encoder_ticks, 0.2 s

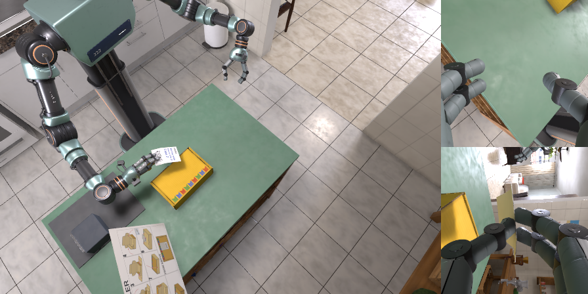R joints 14 29 68 112 -90 -93, 515 -236 212, 17 98 -11, 6 10 99, 0, tips 0 -6 145, 12 6 146, -12 7 146. L joints 13 39 87 82 -85 47, 524 313 188, 23 -67 -71, -73 -60 33, 59, tips 0 39 146, 12 -38 146, -12 -38 147. Torso joints 887. Base. Camera 995 -388 1251, -26 32 -91, 80 61 -1
2208,2382,2826,3325,1027,995,0,0,-6,145,12,6,146,-12,7,146,2191,2496,3041,2977,1076,2587,59,0,39,146,12,-38,146,-12,-38,147,887,0,0,2048

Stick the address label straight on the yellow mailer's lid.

2166,2351,2871,3302,1142,1002,0,0,4,140,12,-3,141,-12,-2,143,2190,2497,3040,2978,1077,2586,59,0,38,146,12,-38,146,-12,-37,147,887,0,0,2048
